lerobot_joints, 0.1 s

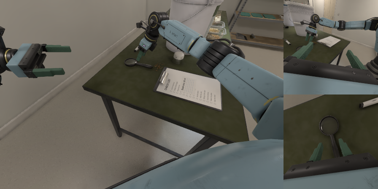R joints 74 28 -57 54 -107 78 -23, 661 -241 71, 31 28 -91, 67 -75 0, 52. L joints 51 24 -23 76 -61 87 -68, 506 95 212, -16 -98 -10, -98 17 -10, 110. Torso joints 149. Camera 94 -28 418, 62 -24 -75, -36 -93 0
{"right_j1.pos": 73.6, "right_j2.pos": 28.3, "right_j3.pos": -57.3, "right_j4.pos": 53.9, "right_j5.pos": -107.0, "right_j6.pos": 77.6, "right_j7.pos": -23.0, "right_grip.pos": 47, "left_j1.pos": 50.9, "left_j2.pos": 23.8, "left_j3.pos": -22.9, "left_j4.pos": 75.8, "left_j5.pos": -61.2, "left_j6.pos": 86.8, "left_j7.pos": -68.1, "left_grip.pos": 100, "t1.pos": 148.6}

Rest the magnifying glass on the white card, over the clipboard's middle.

{"right_j1.pos": 74.6, "right_j2.pos": 24.8, "right_j3.pos": -57.4, "right_j4.pos": 46.9, "right_j5.pos": -105.8, "right_j6.pos": 76.8, "right_j7.pos": -30.5, "right_grip.pos": 44, "left_j1.pos": 50.9, "left_j2.pos": 23.8, "left_j3.pos": -22.9, "left_j4.pos": 75.8, "left_j5.pos": -61.2, "left_j6.pos": 86.8, "left_j7.pos": -68.1, "left_grip.pos": 100, "t1.pos": 148.6}
